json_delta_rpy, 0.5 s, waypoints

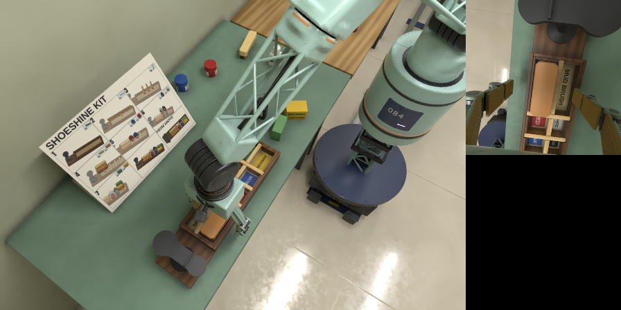R 833 -321 894, 0 0 -100, 0 -100 0, 137. Camera 1062 -119 1814, -40 -27 -88, -55 83 0

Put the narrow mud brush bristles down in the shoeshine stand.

{"arm": {"position": {"x": 0.0, "y": 0.0, "z": 1.2}, "grip": 0.84}}
